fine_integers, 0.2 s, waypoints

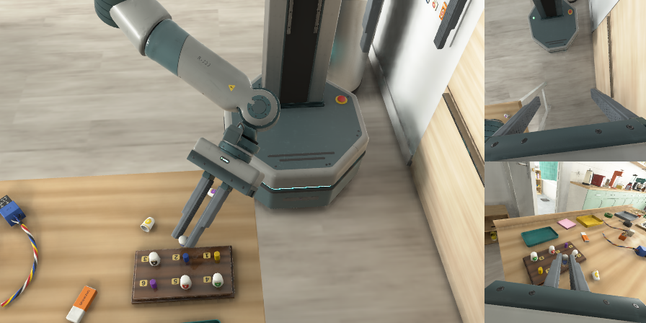R 829 -361 62, 65 -55 -52, -63 -78 3, 18. L 556 52 249, 0 0 -100, 0 100 0, 128. Camera 1224 -287 797, -60 4 -80, 6 100 0
82920,-36148,6226,23327,-8046,12953,1827,55579,5173,24882,16,-31397,-33,12800

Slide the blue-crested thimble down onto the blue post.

84375,-35842,5973,21758,-7708,15000,0,55563,5164,24891,12,-31406,-17,12800
